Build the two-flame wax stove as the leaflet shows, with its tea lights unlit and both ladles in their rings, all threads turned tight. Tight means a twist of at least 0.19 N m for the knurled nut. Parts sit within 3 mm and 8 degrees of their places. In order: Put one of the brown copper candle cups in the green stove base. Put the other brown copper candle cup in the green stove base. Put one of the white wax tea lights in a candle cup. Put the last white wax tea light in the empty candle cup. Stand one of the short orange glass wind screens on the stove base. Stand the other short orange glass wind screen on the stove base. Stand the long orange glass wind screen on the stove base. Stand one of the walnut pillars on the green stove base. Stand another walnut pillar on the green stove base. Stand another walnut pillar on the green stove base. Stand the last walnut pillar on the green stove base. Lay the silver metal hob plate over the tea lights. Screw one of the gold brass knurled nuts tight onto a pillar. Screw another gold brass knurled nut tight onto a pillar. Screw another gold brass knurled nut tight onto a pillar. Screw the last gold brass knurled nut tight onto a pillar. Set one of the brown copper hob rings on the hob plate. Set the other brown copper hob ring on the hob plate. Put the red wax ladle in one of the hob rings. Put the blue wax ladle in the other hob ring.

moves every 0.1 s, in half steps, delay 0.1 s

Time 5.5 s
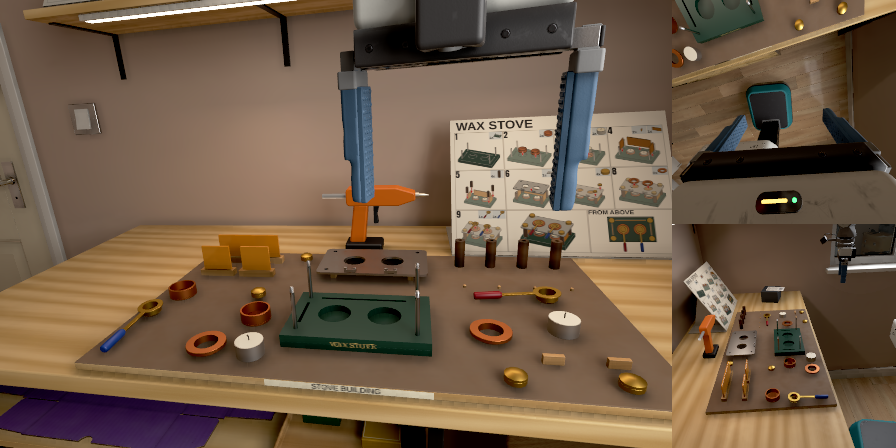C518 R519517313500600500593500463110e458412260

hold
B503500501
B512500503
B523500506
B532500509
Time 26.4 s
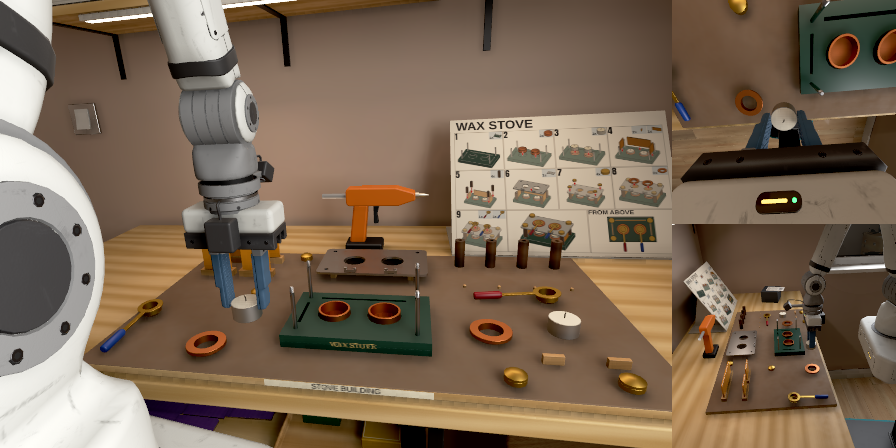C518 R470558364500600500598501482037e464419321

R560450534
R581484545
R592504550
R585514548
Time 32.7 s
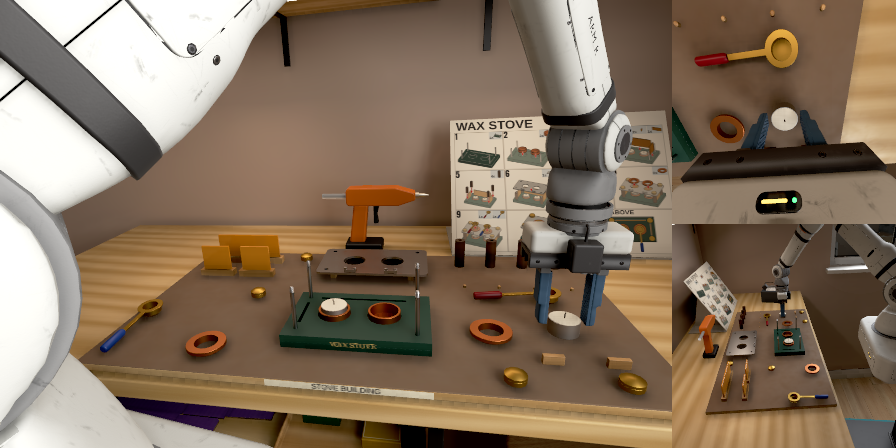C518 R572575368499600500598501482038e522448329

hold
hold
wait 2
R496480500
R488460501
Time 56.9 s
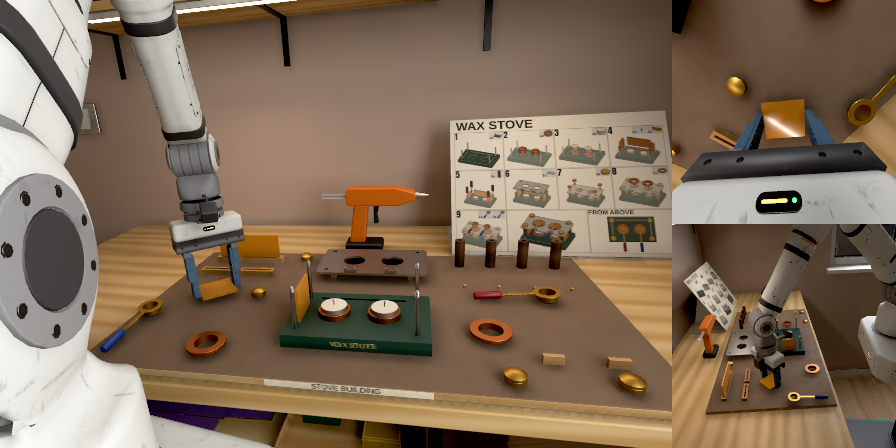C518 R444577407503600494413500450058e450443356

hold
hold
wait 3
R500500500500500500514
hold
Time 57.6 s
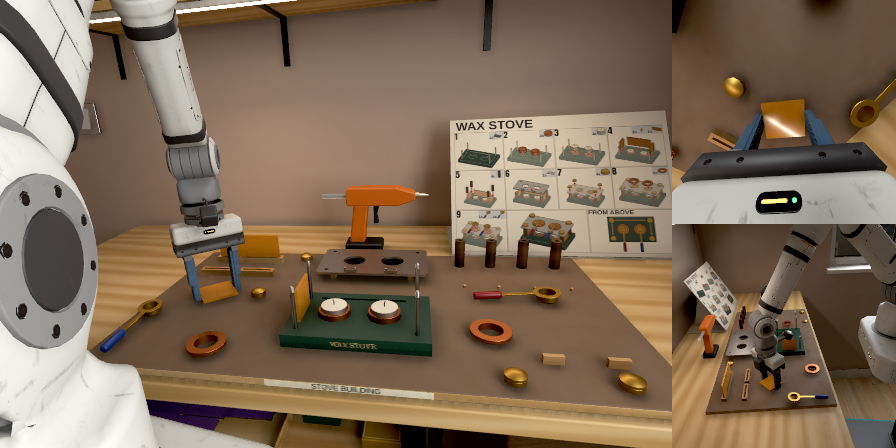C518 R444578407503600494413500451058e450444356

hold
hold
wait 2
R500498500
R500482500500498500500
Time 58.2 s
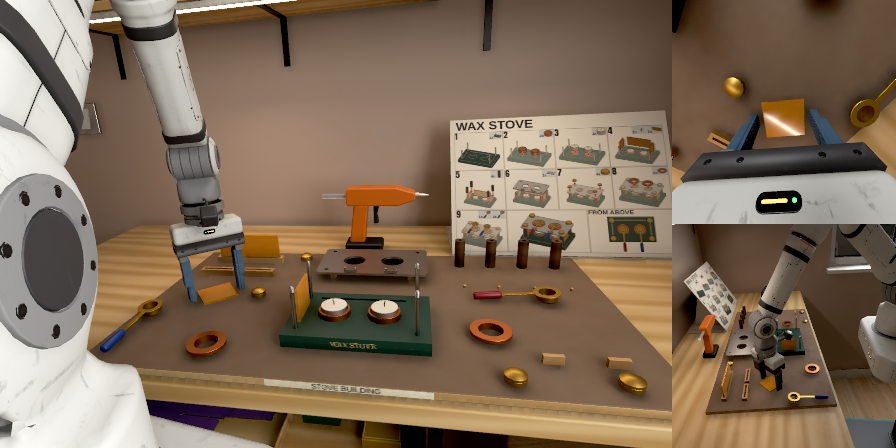C518 R444578407503600494413500451072e450444356

R500468500502492498500
R500470498505474490500
R498480498509460483500
R496488500509454481500
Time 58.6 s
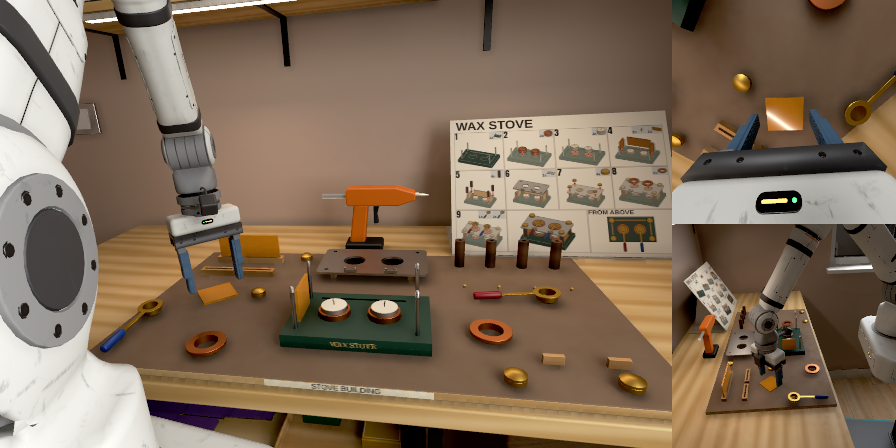C518 R444573407509600498421505439072e448440352

R498492500507452480500
R498494498505452478500
R496496498502452476500
R496496498500452476500
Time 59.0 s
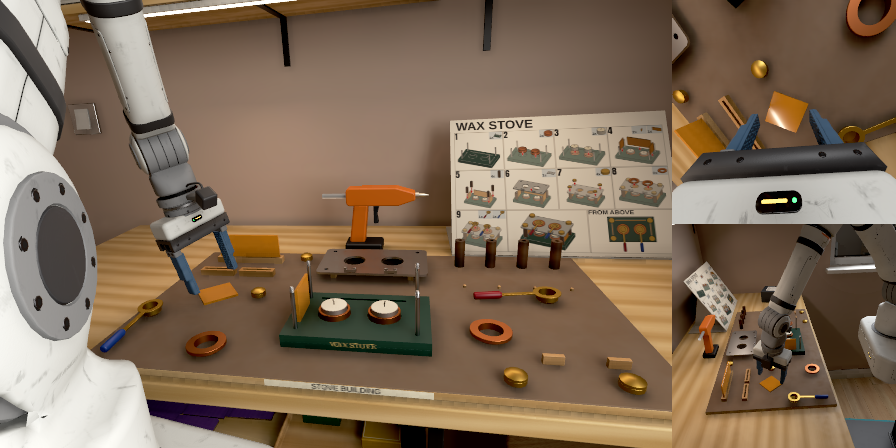C518 R444571407523597508449519416072e443439349

R498496500500454474500
R498496500498454474500
R496498498496456472500
R496498498496456470500
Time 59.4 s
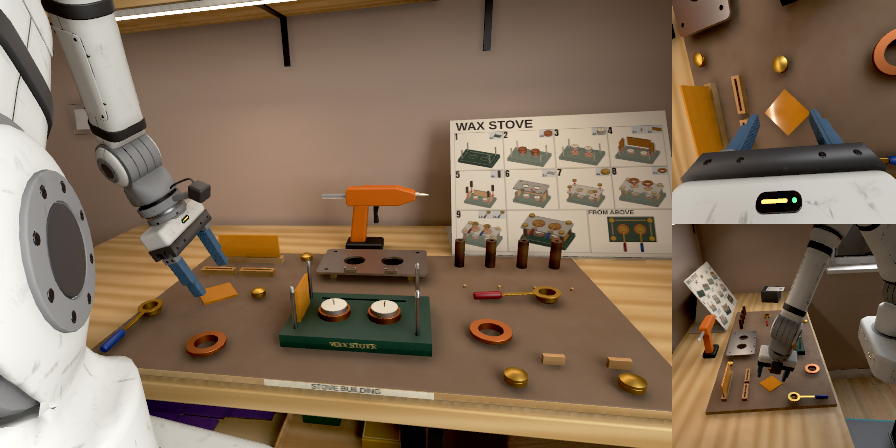C518 R443570407537591518486524404072e437439348

R496498498494458468500
R498496498492460468500
R498498500490460469500
R496498498488460467500
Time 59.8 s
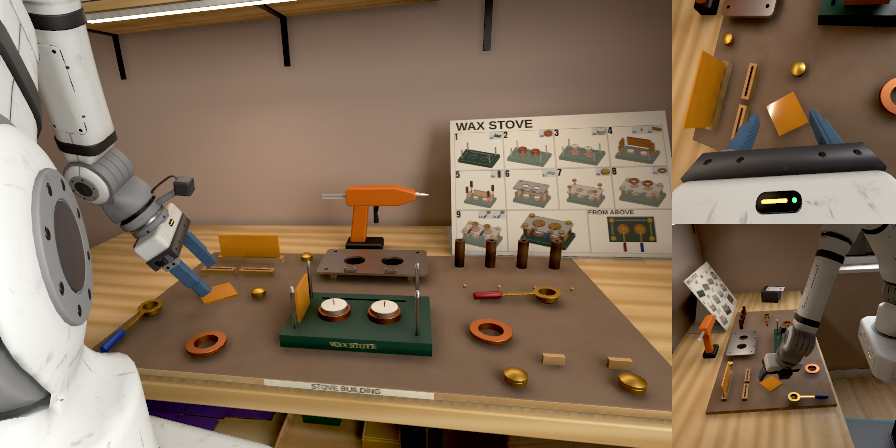C518 R443570407549583526518520404072e433440348

R496498498488464467500
R496502498490472473500
R498504500493482480500
R500502500495492490500
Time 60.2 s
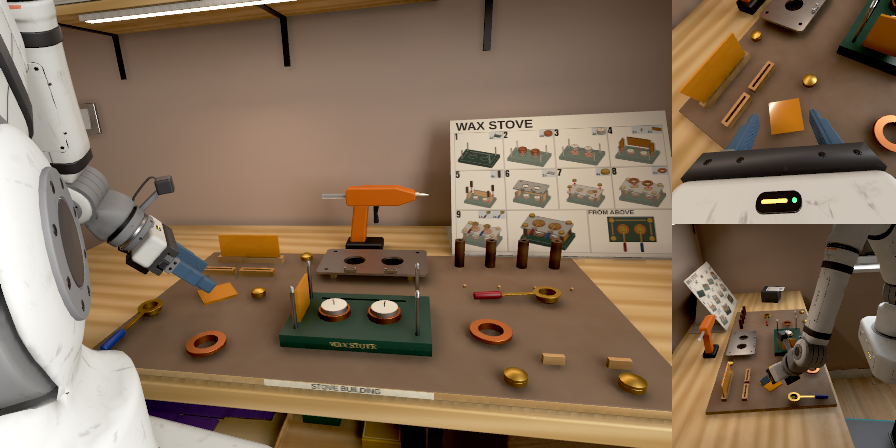C518 R442570406560572535548503412072e426445349

hold
R500500498500500500500
hold
R500500500
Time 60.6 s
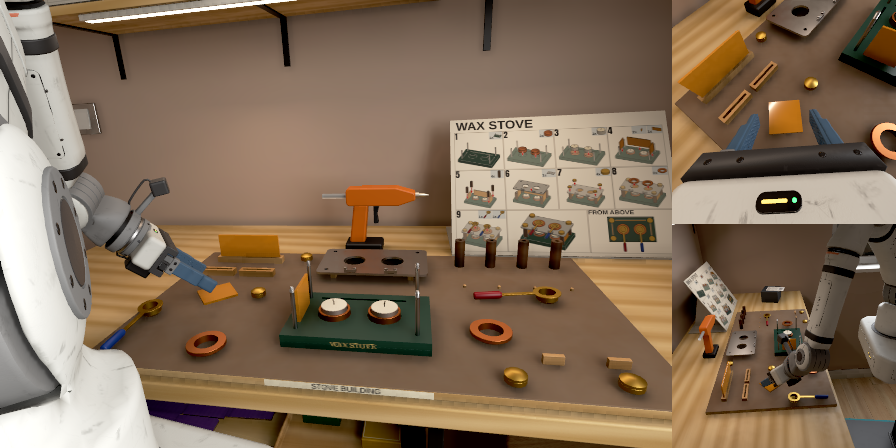C518 R442570406561571535550500413072e425445349

hold
hold
R500510500
R500520500
R500522500
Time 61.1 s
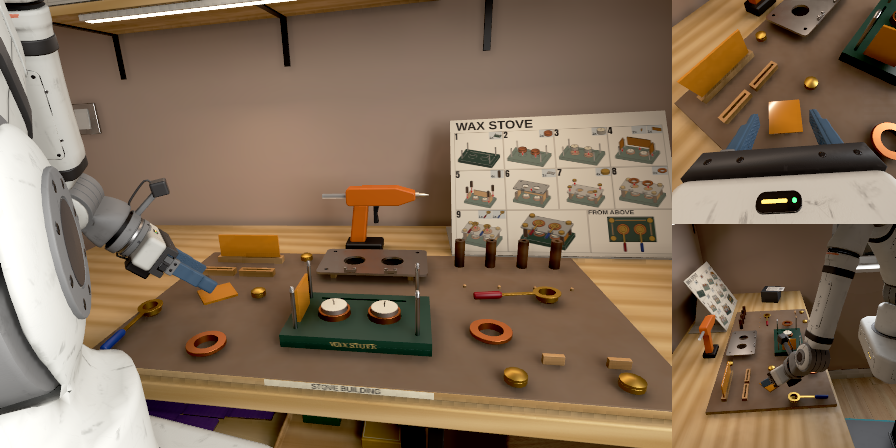C518 R442571406561571535550500413072e425445350

R500520500
R500518498
R500514500
R500508500
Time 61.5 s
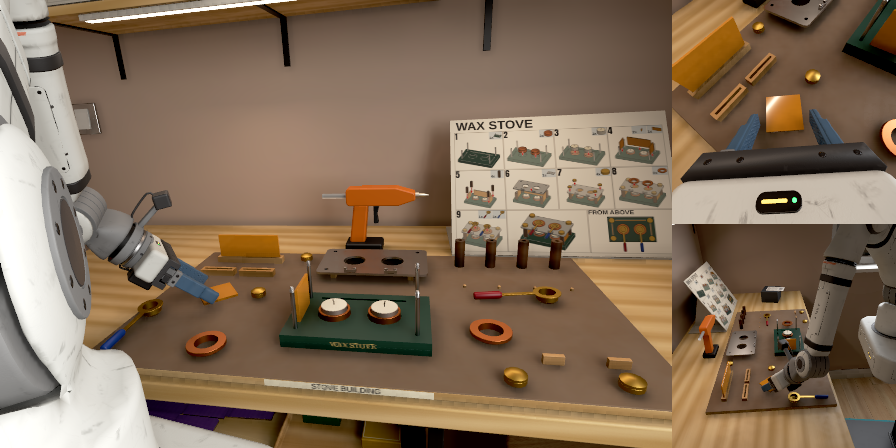C518 R442576406561571535550500413072e424449353

hold
hold
R500500500500500500460
R500500500500500500460
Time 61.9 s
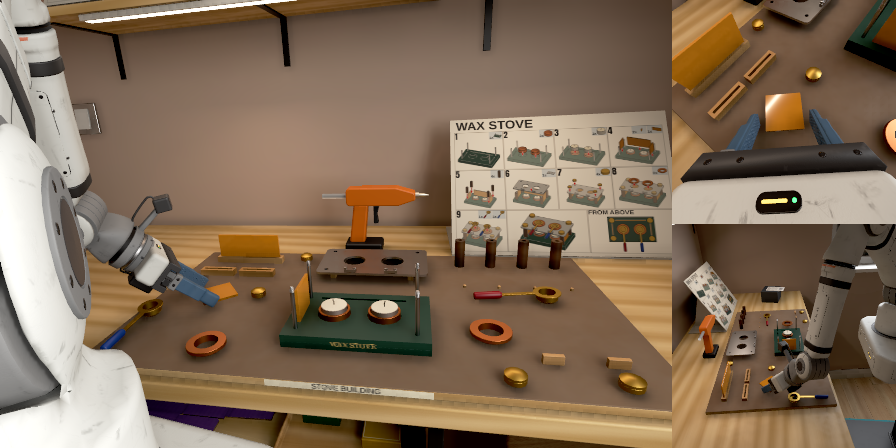C518 R442577406561571535550500413070e424450353

R500500500500500500460
R500500500500500500460
R500500500500500500490
R500500500500500500490
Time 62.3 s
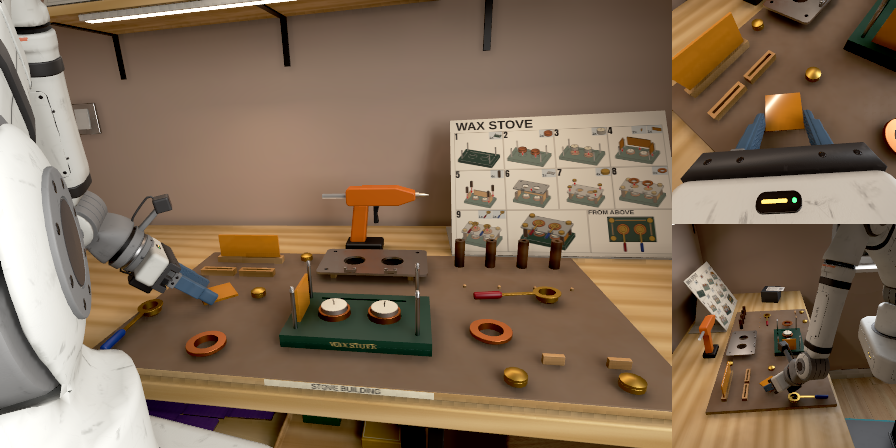C518 R442577406561571535550500413055e423450353

R500500500500500500490
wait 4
R500488500
R500476500
R500464500
R502458500500500502500
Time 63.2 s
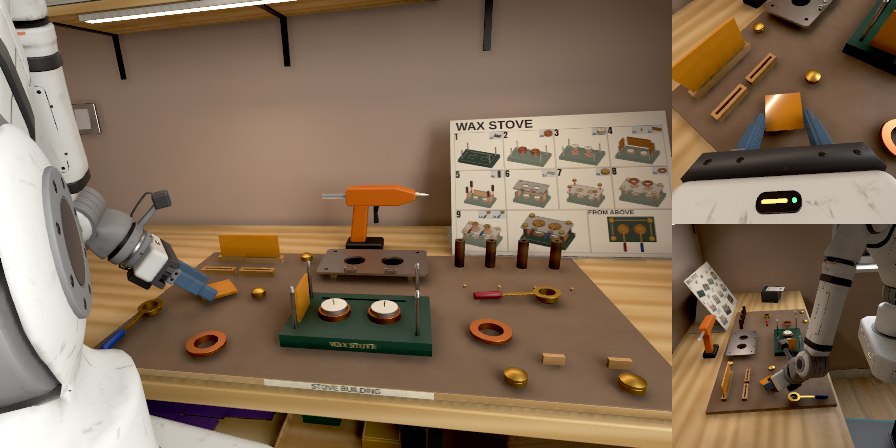C518 R442574406561571535550500413055e424448352

R502460500493500513500
R504468500486500525500
R506482502478500536500
R506496502475500542500
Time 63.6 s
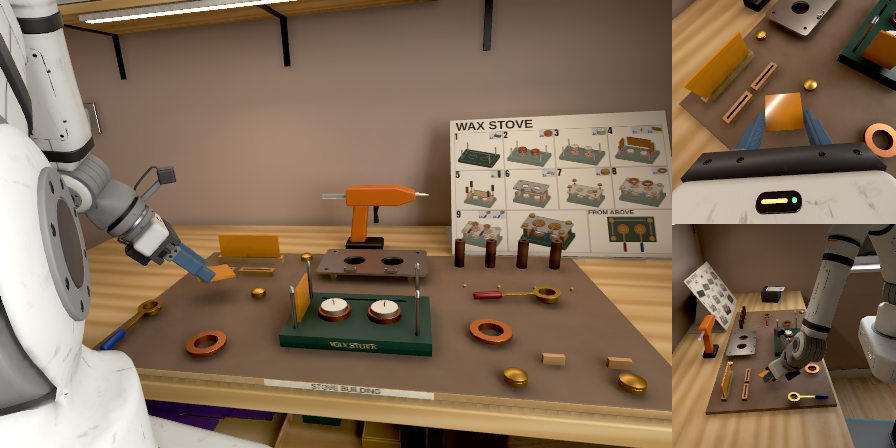C518 R442566406551581529550500413055e434438345

R504502502475500544500
R504502502475500544500
R504502502475500544500
R504502502475500546500
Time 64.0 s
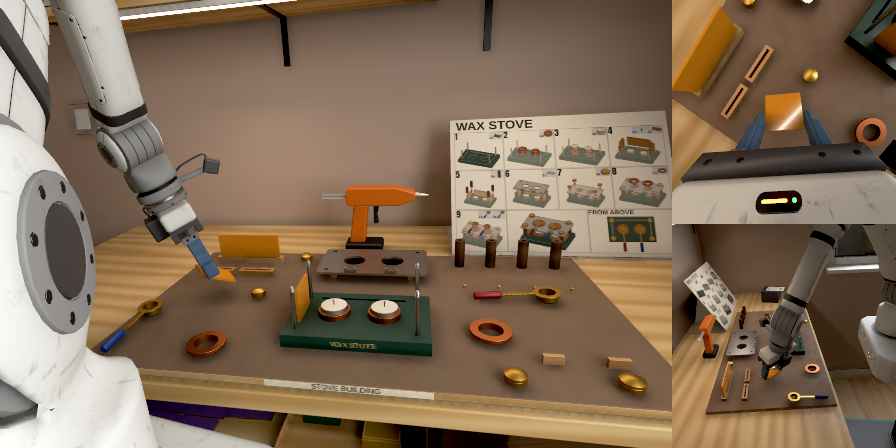C518 R443566407522597512549500413055e446435346

R502502500475500546500
R500500500475498546500
R500500500475498546500
R500498502475500546500
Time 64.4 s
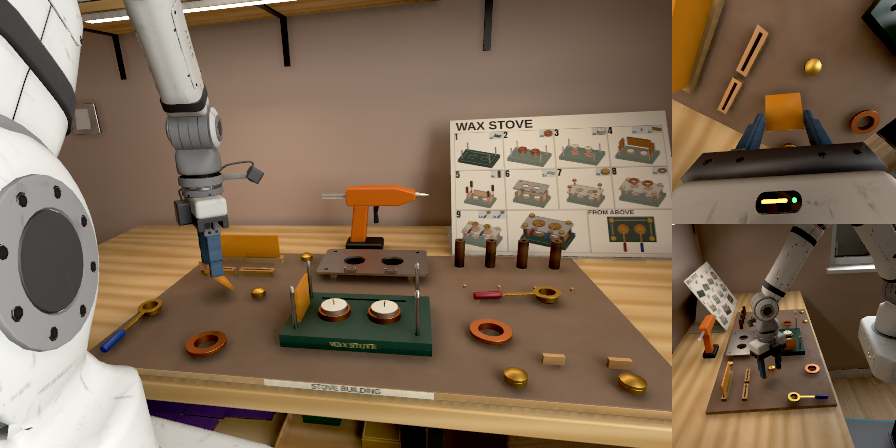C518 R444566407492600496549500413055e454437349

R502496502475500546500
R502494502475498546500
R504494502475498546500
R504496502477500542500
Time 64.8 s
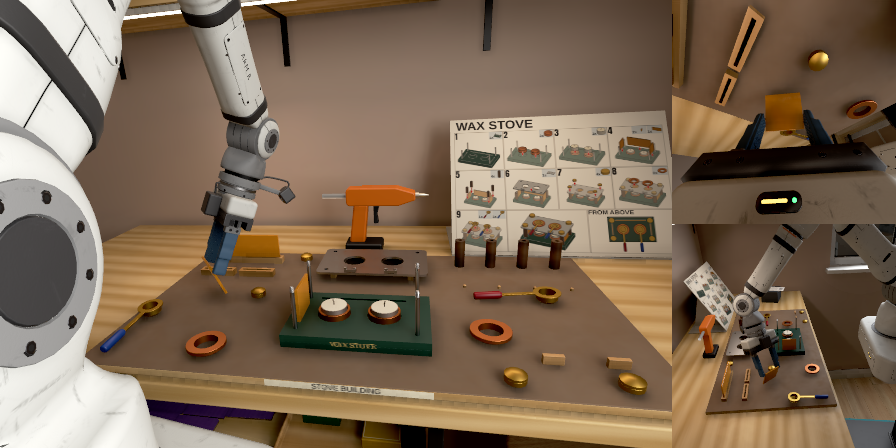C518 R444565408456586475550501413055e467448360

R504500500480500531500
R502502498487500521500
R500502498493500513500
hold
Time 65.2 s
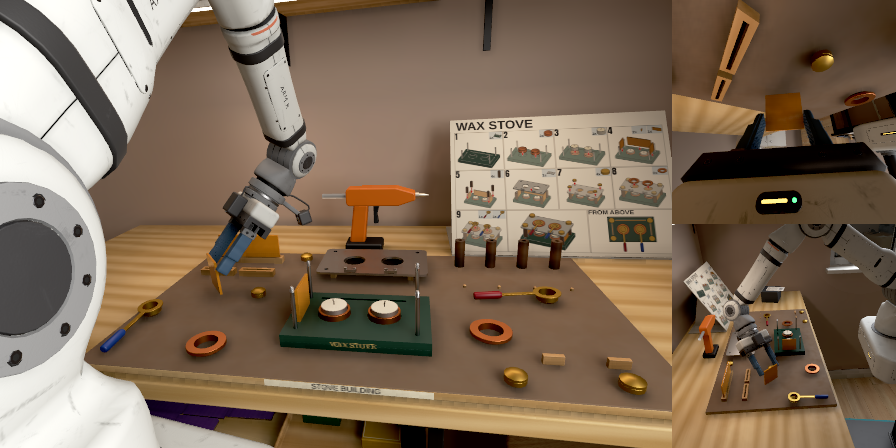C518 R445565408440572466550501413055e472455365

R500500500
hold
hold
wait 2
R500506500
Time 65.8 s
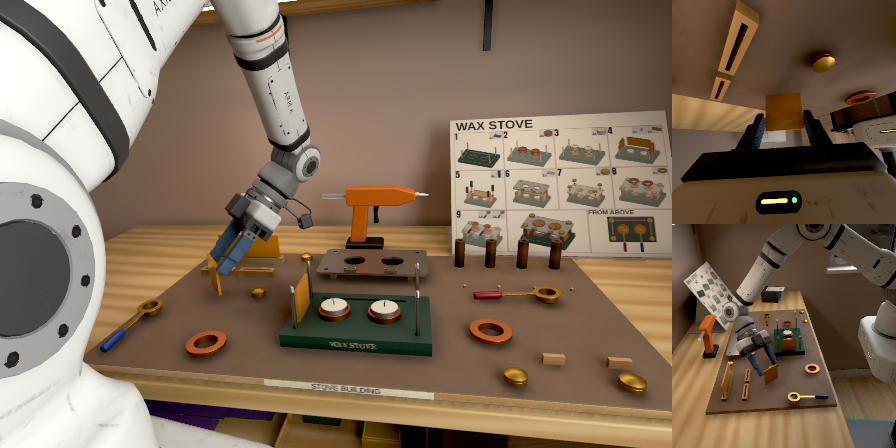C518 R445565408438570465550500413055e472456366

R500514500
R500514500
R500510500
hold
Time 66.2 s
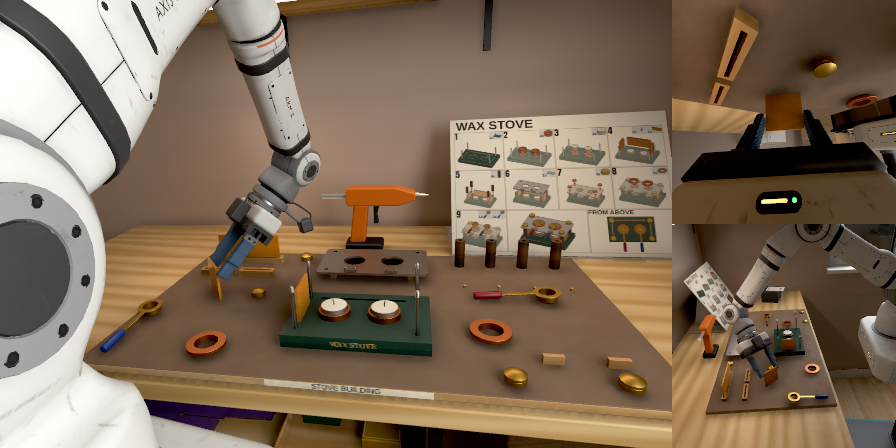C518 R445568408438570465550500413055e472458367

hold
R500500500
hold
hold
R500502500
hold
R500504500
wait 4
R500504500500502498515
hold
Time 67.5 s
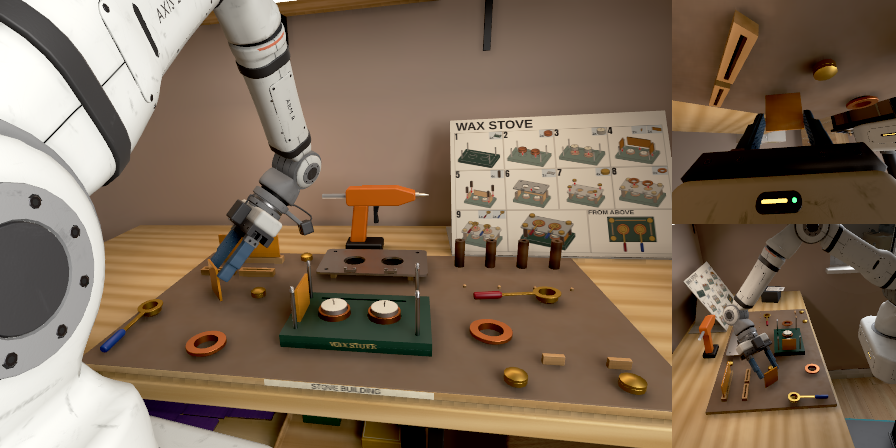C518 R445568408438570464550500413055e473458367

hold
R500500500502500500500
hold
hold
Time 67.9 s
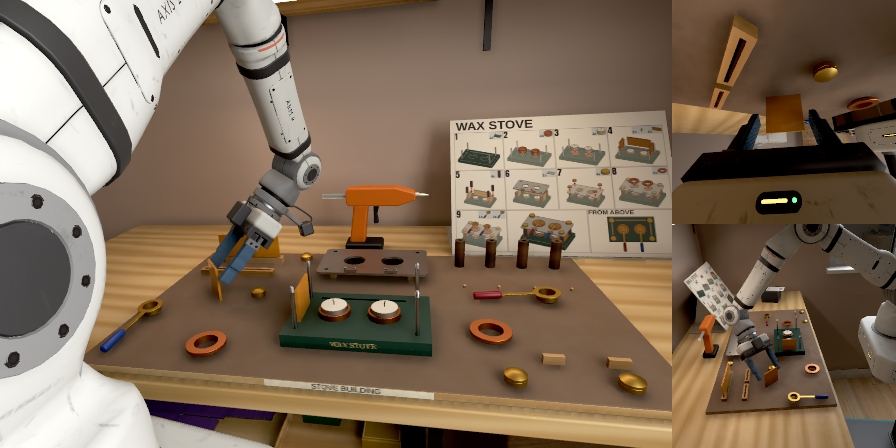C518 R445569408438570465549500413070e473458367

R504494502
R515484507
R523474511
R525468514
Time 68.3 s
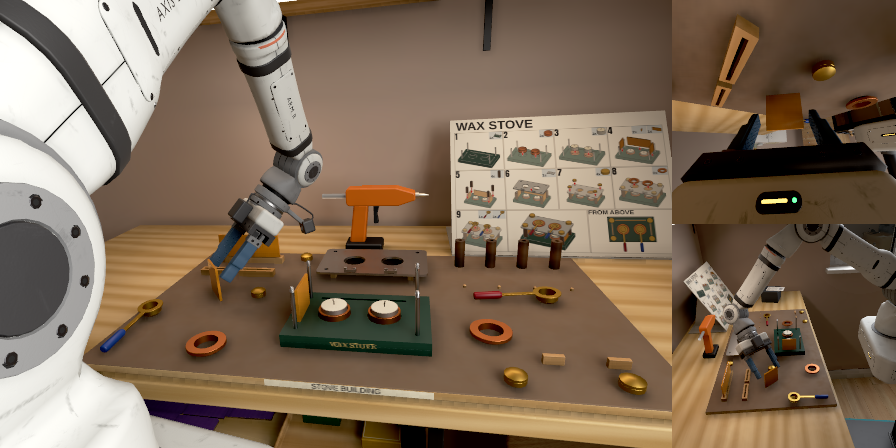C518 R446567409438570465549501413070e473457366

R519462511502498500500
R510454505506494500500
R502456502516484497460
R494472498532470496460
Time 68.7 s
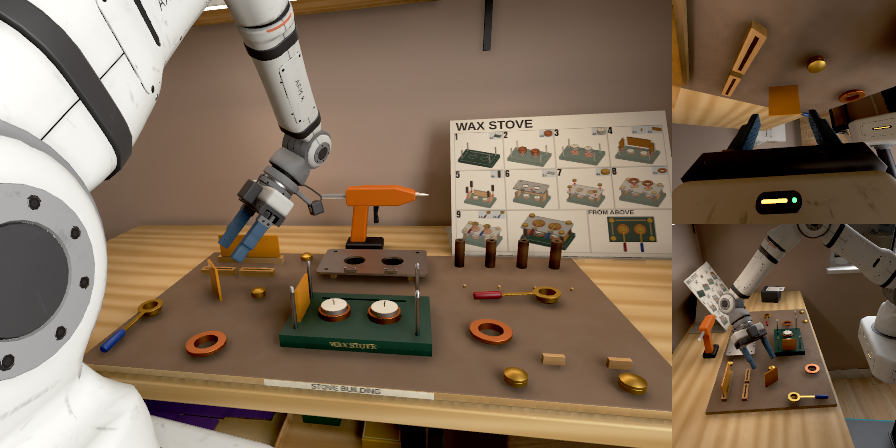C518 R451559411439571466551503414070e475454364

R490488499542460493460
R490496497542456493460
R490498497540454491465
R490502499539454489500
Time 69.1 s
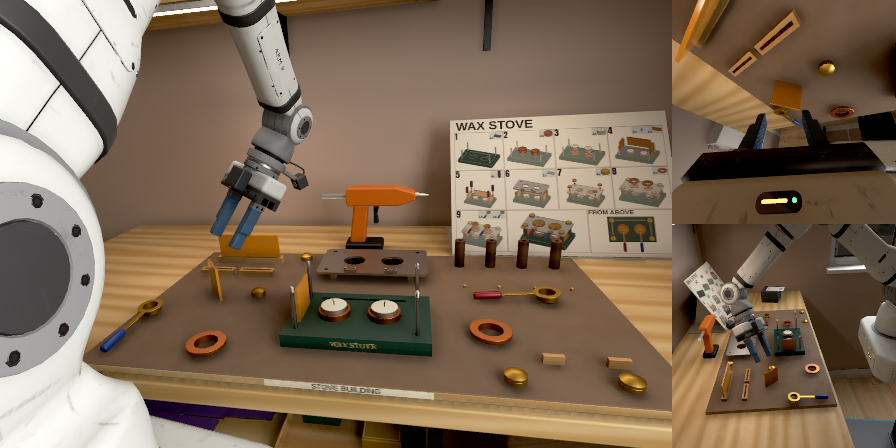C518 R449555411450582472572521434046e470445358

R488502499537452489500
R490500497533450488500
R490498499531448486500
R490498499529448484500
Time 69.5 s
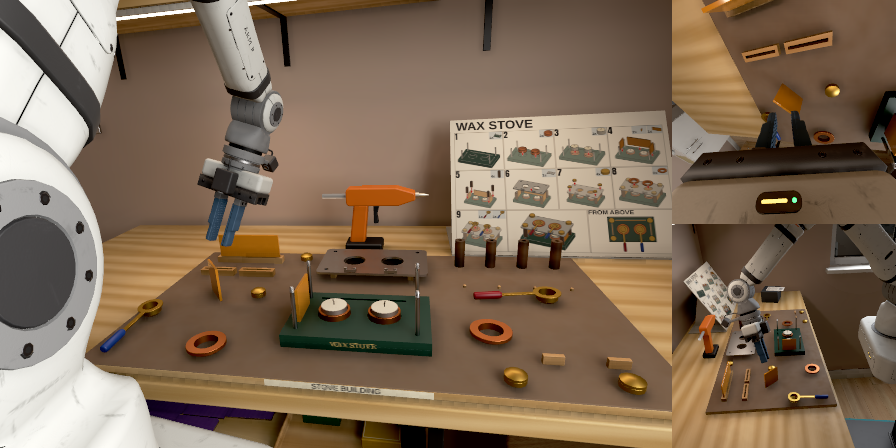C518 R447555410466592481592528472020e463439352

R490500499527448482500
R490500497525446482500
R490500497521446481500
R492502499519448481500
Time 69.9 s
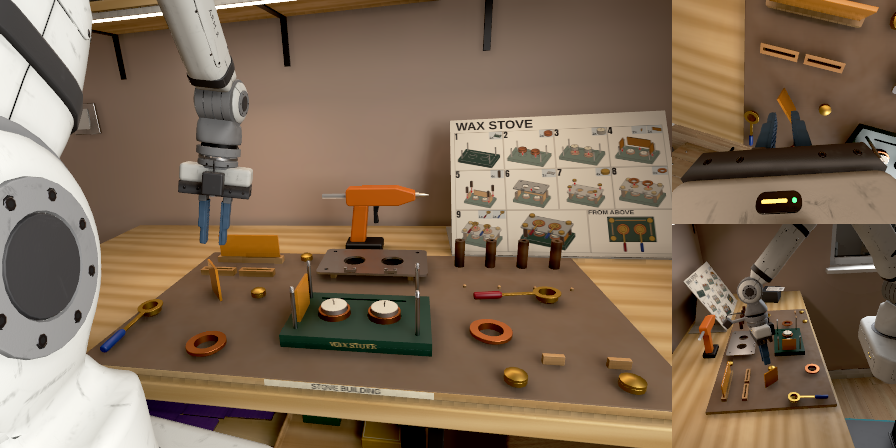C518 R445555410484598491597518516020e457434347

R492510499515456483500
R494518500509470487500
R498518500504484494500
R500512500
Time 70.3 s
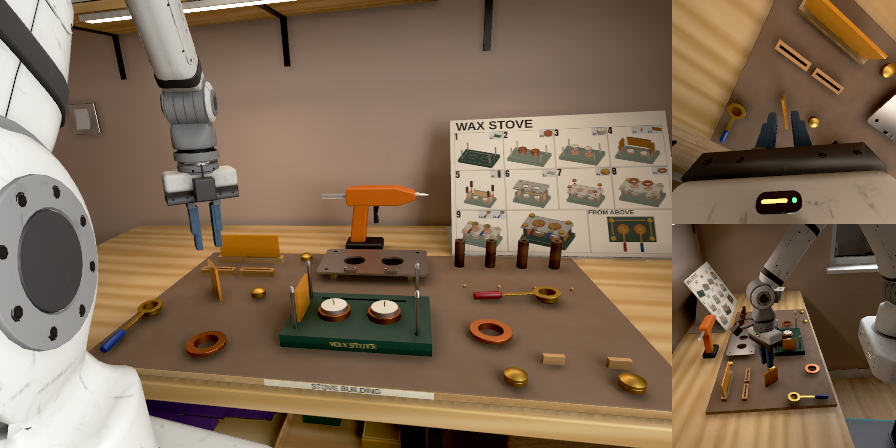C518 R443557410498600499588502548020e452433345

hold
hold
hold
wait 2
R500500500502500498500
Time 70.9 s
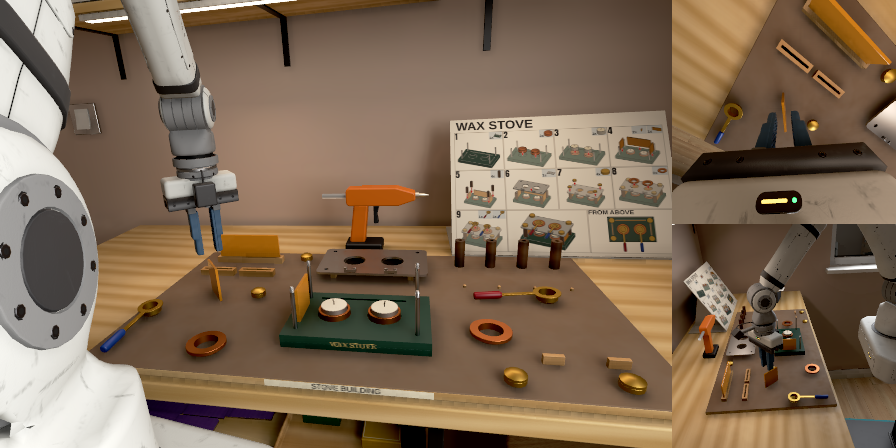C518 R443559410498600500587502550020e452434345

hold
R500498498500500500500
hold
R500500500
